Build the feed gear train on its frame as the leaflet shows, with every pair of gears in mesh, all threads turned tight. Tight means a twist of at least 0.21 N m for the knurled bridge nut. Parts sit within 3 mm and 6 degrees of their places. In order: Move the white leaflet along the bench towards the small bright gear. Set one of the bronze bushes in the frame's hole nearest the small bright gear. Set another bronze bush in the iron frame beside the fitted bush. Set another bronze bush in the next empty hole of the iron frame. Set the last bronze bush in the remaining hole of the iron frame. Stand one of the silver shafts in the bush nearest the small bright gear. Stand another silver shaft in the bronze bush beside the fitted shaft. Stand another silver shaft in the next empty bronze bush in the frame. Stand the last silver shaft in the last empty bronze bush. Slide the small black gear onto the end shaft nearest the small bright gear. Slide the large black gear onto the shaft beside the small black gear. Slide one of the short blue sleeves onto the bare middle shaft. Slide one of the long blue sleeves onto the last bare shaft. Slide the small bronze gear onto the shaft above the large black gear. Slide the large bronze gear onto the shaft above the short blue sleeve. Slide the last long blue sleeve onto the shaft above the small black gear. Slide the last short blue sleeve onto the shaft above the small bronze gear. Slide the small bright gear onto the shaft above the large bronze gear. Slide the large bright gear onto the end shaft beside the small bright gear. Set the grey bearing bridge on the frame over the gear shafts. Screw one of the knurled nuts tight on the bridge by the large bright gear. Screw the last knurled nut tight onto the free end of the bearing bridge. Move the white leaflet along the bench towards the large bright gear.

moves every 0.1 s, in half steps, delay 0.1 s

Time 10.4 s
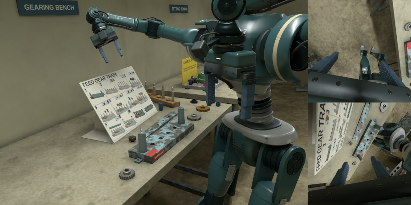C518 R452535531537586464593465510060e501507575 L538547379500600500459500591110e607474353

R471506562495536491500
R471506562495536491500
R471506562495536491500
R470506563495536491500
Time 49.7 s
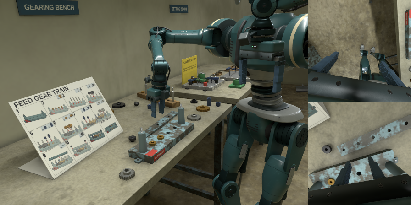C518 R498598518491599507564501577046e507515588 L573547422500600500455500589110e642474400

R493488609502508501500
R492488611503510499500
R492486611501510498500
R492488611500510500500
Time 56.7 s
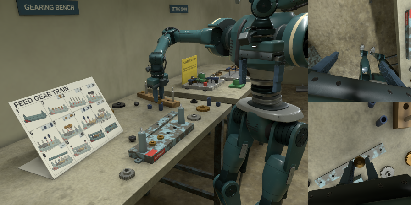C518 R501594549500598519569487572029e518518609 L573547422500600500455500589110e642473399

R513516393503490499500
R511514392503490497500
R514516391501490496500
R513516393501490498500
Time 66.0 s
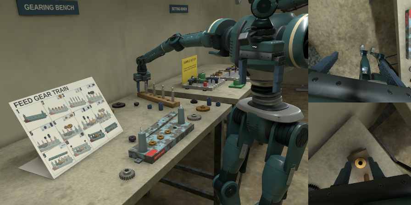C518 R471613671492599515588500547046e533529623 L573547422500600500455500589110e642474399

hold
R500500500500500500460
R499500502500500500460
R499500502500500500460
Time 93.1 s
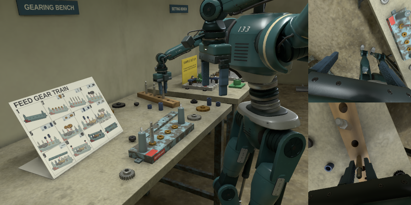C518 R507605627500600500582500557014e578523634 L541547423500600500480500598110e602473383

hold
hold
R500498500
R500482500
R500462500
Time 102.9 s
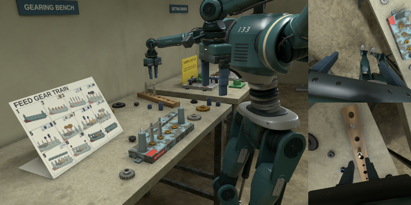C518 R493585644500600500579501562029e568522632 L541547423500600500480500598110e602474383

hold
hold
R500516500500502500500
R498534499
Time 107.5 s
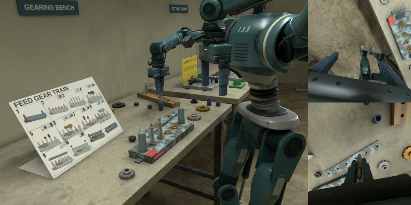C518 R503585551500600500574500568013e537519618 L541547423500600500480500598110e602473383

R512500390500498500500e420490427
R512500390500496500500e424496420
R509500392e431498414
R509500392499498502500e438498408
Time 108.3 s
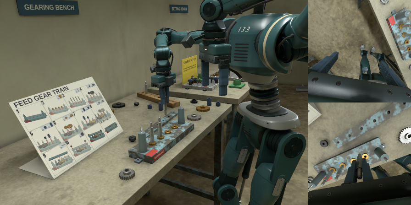C518 R508585507500600500571500571013e510519579 L541547423500600500480500598110e602474383

R505516446
R502520473
R501514492
hold
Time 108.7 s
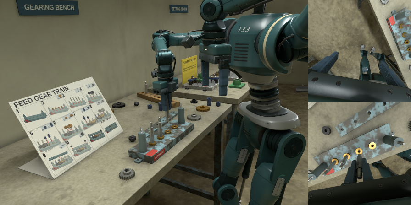C518 R509589497500600500570500571013e508521572 L541547423500600500480500598110e602474383

hold
hold
R500522500
R500542500
R500544500
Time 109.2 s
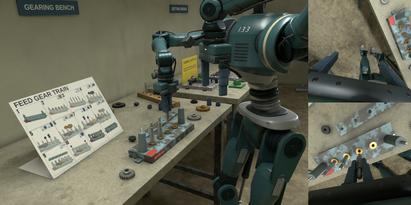C518 R509593497500600500570500571013e508524571 L541547423500600500480500598110e602474383

R498532499
R500526500
R500522500
R500512500
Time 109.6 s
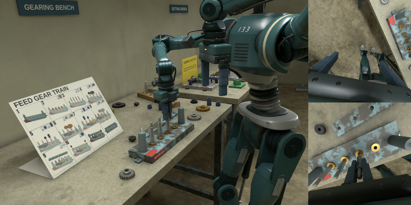C518 R509599497500600500570500571014e508527571 L541547423500600500480500598110e602474383

hold
hold
R500512500
R500524500
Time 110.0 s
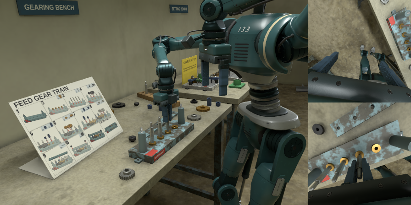C518 R509600497500600500570500571013e508528570 L541547423500600500480500598110e602474383

R500522500
R500508500500500500512
hold
hold
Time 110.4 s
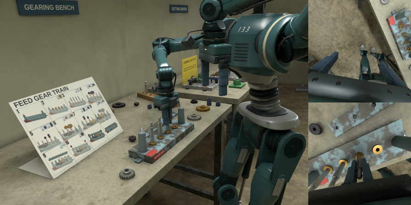C518 R509604497500600500570500571020e508529570 L541547423500600500480500598110e602474383

hold
R500498500
R500482500e499486502
R500464500e499474504
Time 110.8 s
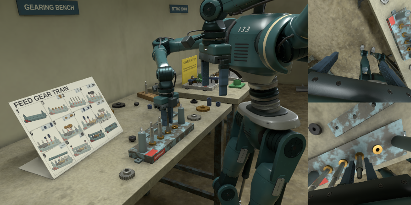C518 R509603497500600500570500571025e508528570 L541547423500600500480500598110e602474383

R500454500
R500452500
R500450500
R501450503
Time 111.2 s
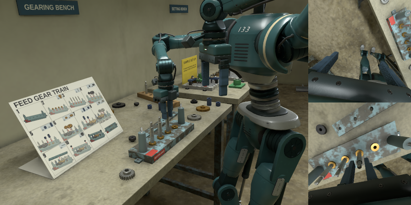C518 R509594497500600500570500571025e508522571 L541547423500600500480500598110e602474383

R497442514
R494438532500500500504
R489458565501502503500
R484482593503502503500
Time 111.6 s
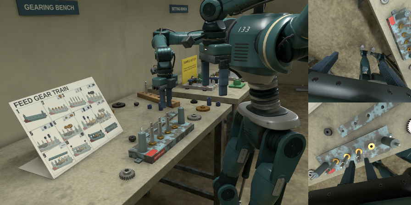C518 R508581501500600500570500571030e510517579 L541547423500600500480500598110e602474383

R483496607504502501500
R482500609504502501500e546494590
R483502607504502501500
R483500607504504501500
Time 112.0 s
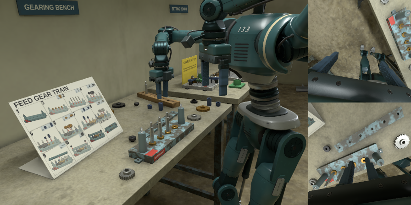C518 R504580524498600502571500570029e520516600 L541547423500600500480500598110e602474383

R480500608505504504500
R480502608
R483502607504502501500
R483500607504502501500
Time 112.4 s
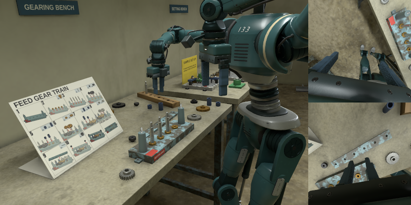C518 R499581551495600504573500569029e535518616 L541547423500600500480500598110e602474383

R482500609506502502500
R480500608505504504500
R481502607
R481500607503502503500
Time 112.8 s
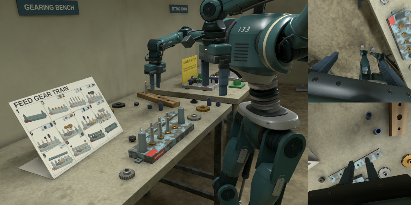C518 R495581571493600507574500567029e550520626 L541547423500600500480500598110e602474383

R481500607506502502500
R480500608506504502500
R481500607
R483502607503502503500
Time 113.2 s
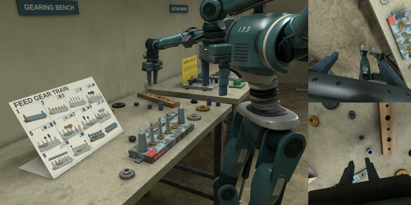C518 R490581597492599510575500566029e560521630 L541547423500600500480500598110e602474383

R482502609505502504500
R480500608505502504500
R481500607503504503500
R481500607503504503500
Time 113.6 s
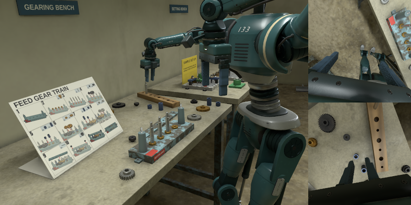C518 R487581618490599512576500565029e565522632 L541547423500600500480500598110e602474383

R481500607505502504500
R480500608
R481500607503502503500
R480502604505504504500
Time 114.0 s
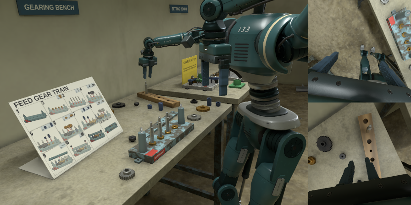C518 R482581641488598514577500563029e564522631 L541547423500600500480500598110e602474383

R482504594
R485508580504502501500e470496490
R490516552e475494492
R493520527
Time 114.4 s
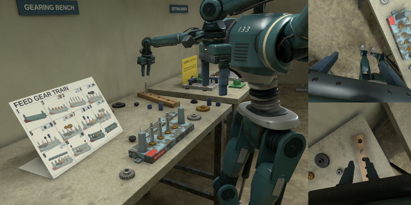C518 R479582660487598516579500562029e558521630 L541547423500600500480500598110e602473383

R496516509502500501500
hold
hold
hold
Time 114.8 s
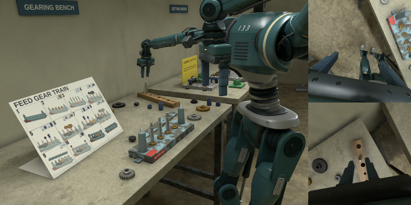C518 R478585662486598517579500562029e557521629 L541547423500600500480500598110e602473383

hold
hold
R500498500
hold
R500498500
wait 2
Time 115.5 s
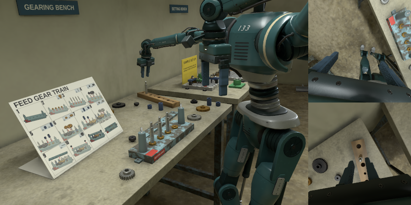C518 R478585662486598517579500562029e557521629 L541547423500600500480500598110e602473383

hold
R500518500500498500500
R498534499500496500500
R500542500
R500540500
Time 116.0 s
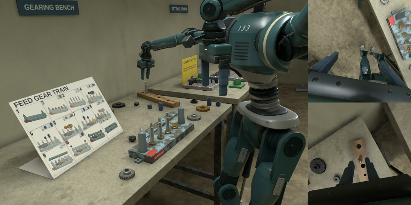C518 R478590662486598517578500563029e556522629 L541547423500600500480500598110e602473383

R502538501
R500538500
R500540500
R500540500
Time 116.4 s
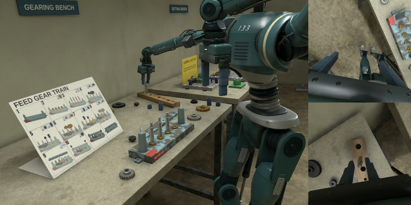C518 R478600662486598517578500563029e554524628 L541547423500600500480500598110e602473383

R500534500
R500528500
R500516500
hold
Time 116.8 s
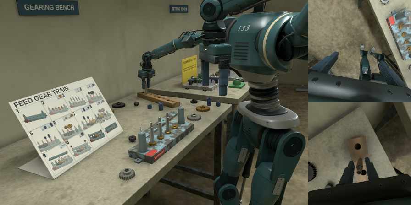C518 R478605662486598517578500563029e552526627 L541547423500600500480500598110e602473383

R500500500
R500500500500500500470
hold
hold
hold
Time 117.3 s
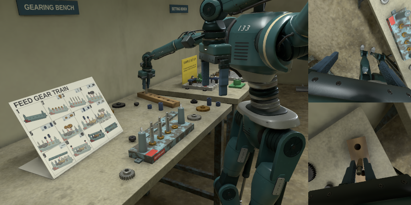C518 R478605662486598517578500563014e552526627 L541547423500600500480500598110e602473383

hold
hold
R500496500
R500482500
R500464500
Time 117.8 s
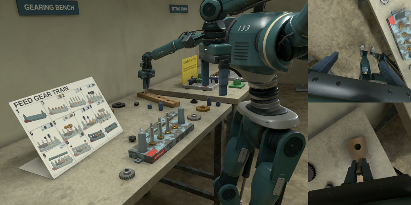C518 R478603662486598517578500563014e553525627 L541547423500600500480500598110e602473383

R500454500
R501450498
R500448500
R501446496
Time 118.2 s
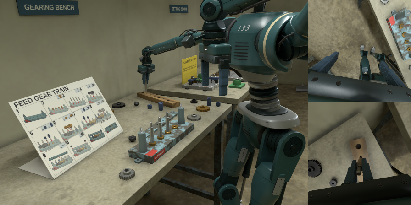C518 R478593662486598517578500563013e556523629 L541547423500600500480500598110e602473383

R505444476
R511446451
R518466423500498500500
R524488404
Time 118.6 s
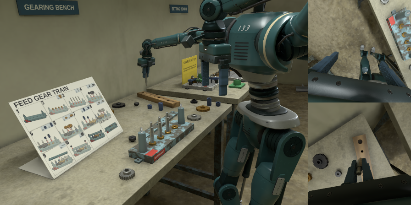C518 R481583653486597517577500563013e563521631 L541547423500600500480500598110e602473383

R525500394498498499500
R526502392498498499500
R525502394498496499500
R525502394
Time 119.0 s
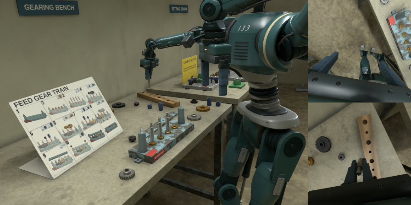C518 R487583627485598517576500565013e569520633 L541547423500600500480500598110e602473383

R525504394
R526504392500498500500
R526502392500496500500
R525500394
